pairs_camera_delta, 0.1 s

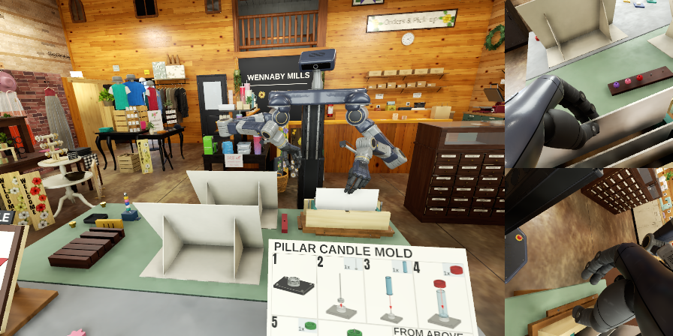R 212 -5 1199, 27 96 4, 74 -23 63, 38, tips 15 20 125, 24 73 126, 6 73 125, -10 40 66, -21 39 59. L 411 95 1012, -36 89 26, 15 -22 96, 0, tips 15 -42 124, 22 -54 125, 6 -53 125, -10 -43 56, -22 -42 51. Base. Camera 1446, -3 -95 -30

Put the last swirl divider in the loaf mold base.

R: position x=+0 y=+0 z=+0 grip=-1 thumb thumb_x=+0 thumb_y=+0 thumb_z=+0 index index_x=+0 index_y=+0 index_z=+0 middle middle_x=+0 middle_y=+0 middle_z=+0 ring ring_x=+0 ring_y=+0 ring_z=+0 little little_x=+0 little_y=+0 little_z=+0 | L: position x=+0 y=+8 z=+2 thumb thumb_x=+2 thumb_y=-36 thumb_z=-20 index index_x=-3 index_y=+17 index_z=-9 middle middle_x=-1 middle_y=+18 middle_z=-11 ring ring_x=+0 ring_y=+0 ring_z=+0 little little_x=+0 little_y=+0 little_z=+0 | base forward=+0 left=+0 turn_left=+0.0
